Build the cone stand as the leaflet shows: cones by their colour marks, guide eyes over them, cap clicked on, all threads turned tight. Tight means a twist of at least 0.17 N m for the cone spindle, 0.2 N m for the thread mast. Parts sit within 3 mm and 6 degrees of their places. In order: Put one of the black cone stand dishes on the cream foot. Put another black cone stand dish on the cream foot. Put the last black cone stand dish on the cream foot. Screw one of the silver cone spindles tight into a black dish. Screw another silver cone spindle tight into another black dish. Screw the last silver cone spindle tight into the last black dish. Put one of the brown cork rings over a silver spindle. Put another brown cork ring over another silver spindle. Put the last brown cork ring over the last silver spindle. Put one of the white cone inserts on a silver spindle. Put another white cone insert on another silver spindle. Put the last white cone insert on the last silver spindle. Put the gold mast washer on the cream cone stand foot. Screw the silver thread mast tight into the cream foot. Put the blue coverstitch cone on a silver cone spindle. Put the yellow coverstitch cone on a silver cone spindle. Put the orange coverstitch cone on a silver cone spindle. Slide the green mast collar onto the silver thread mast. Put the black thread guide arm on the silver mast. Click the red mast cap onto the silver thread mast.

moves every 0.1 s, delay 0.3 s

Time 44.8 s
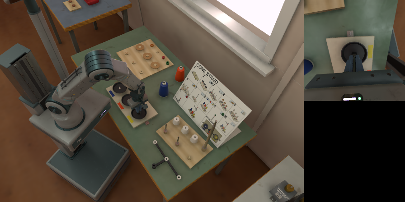C555 R480797437500600500420500440008e451662402

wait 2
R500500500500520500500
R500500500500541500500
R500500500500552500500
R500500500500555500500
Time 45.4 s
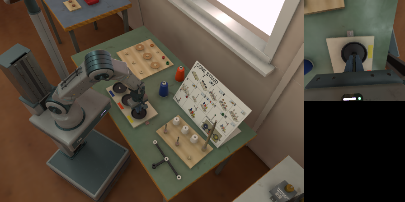C555 R480797437500600500420500440008e451662402

R499500500500556500500
R499500501500556500500
R499500501500556500500
R499500501500556500500
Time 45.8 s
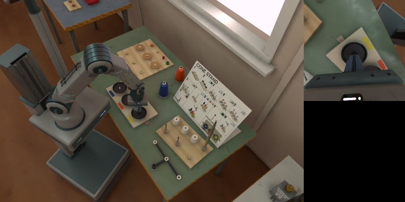C555 R480797437500600500400500504008e449660410

R499500501500556500500
R499501502501556501500
R499501502501556501500
R499501502500556500500
